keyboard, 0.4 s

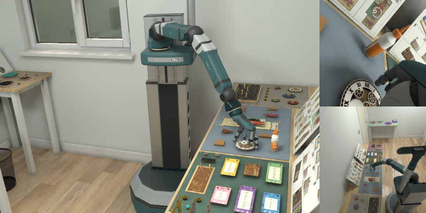R 353 788 1439, -11 99 -12, 69 -1 -72, 72, tips 15 -12 123, 15 106 123, 6 43 74. Base. Camera 807, -2 37 93, 100 6 0

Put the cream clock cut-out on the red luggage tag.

> a1 f1 w1
